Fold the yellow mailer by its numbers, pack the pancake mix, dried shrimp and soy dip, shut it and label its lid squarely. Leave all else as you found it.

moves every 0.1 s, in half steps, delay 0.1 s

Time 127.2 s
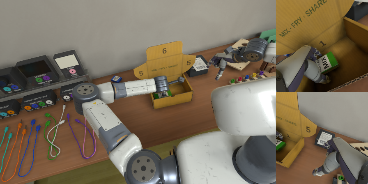C547 R574651412463593494483500599059t515497625i515597626m506544574r490541566l478540559e662604339 L507680404509600501517500402053t515500625i514406625m506457574r490460564l479461559e433610346

L500434500r500500502
L498398497e492448488
L496390493498502501500e486442483
L483402489499506503500e478452474
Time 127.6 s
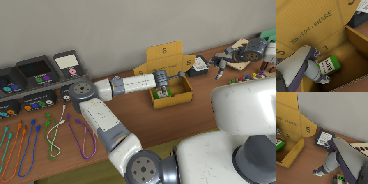C547 R574651412463593494483500599059t515497625i515597626m506544574r490541566l478540559e662604339 L507669404509600501518500402053t515499625i514406625m506457574r490460566l478461559e432605345

L464426485501512504500e465472461
L439452483502522503500e442486437
L414478478502530506500
L399494473503534508500
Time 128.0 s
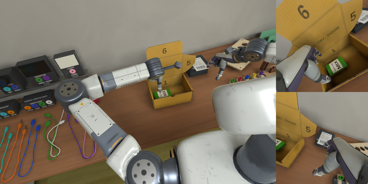C547 R574651412463593494483500599059t515497625i515597626m506544574r490541566l478540559e662604339 L500653401507600501509501400053t515499625i514406625m506457574r490460566l478461559e425598337

L392500470503536508500
L393500472504536507500
L393498475504536507500
L395500475503536508500
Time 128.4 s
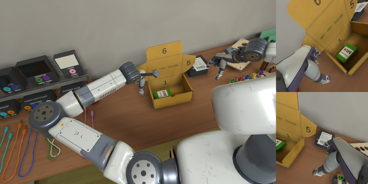C547 R574651412463593494483500599059t515497625i515597626m506544574r490541566l478540559e662604339 L479652396502600503485503401053t515499625i514406625m506457574r490460566l478461559e410603317

L394500476503536508500
L393502475503538508500
L391504476503538508500
L392508492503536508500
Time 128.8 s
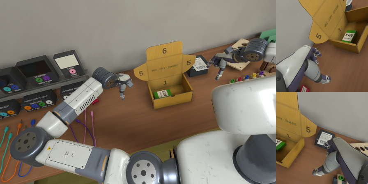C547 R574651412463593494483500599059t515497625i515597626m506544574r490541566l478540559e662604339 L458652391498600505461504408053t515499625i514406625m506457574r490460566l478461559e403608298

L397516517503534508500
L400522537503532508500
L403526545503530508500
L403526545504530507500e509492539
